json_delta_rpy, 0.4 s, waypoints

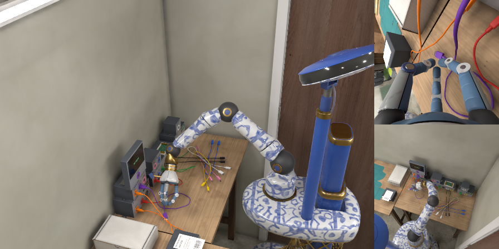R 576 173 899, -1 72 -70, 0 -70 -72, 8, tips 0 -11 147, 10 6 146, -11 6 146. Base. Camera 140 1453 2189, 20 -82 -54, -98 -21 -4

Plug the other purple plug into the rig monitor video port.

{"arm": {"position": {"x": 11.0, "y": -57.3, "z": 1.2}, "rotation": {"roll": 9.6, "pitch": 0.3, "yaw": -23.5}, "grip": 0.16, "thumb": {"thumb_x": 0.0, "thumb_y": -7.7, "thumb_z": 0.2}, "index": {"index_x": 6.5, "index_y": 3.3, "index_z": 0.1}, "middle": {"middle_x": -5.5, "middle_y": 3.2, "middle_z": 0.8}}, "base": {"forward": 0.2, "left": 0.0, "turn_left": 0.0}}
